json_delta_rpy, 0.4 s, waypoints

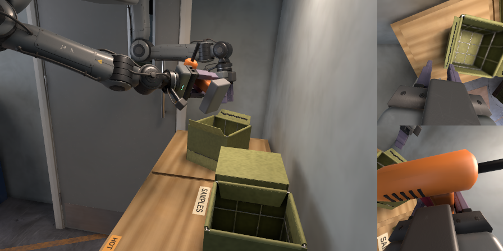R 425 -134 346, 75 66 -12, 34 -22 92, 54. L 465 178 231, 19 -11 -98, -46 -89 1, 40. Base. Camera 538 -974 506, -19 92 -33, 97 22 5

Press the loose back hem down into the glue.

{"right": {"position": {"x": -6.4, "y": -45.6, "z": -2.5}, "rotation": {"roll": 2.8, "pitch": 7.3, "yaw": -6.8}, "grip": 0.57}, "left": {"position": {"x": 60.4, "y": 1.1, "z": 0.4}, "rotation": {"roll": 0.1, "pitch": -0.2, "yaw": 0.0}}}
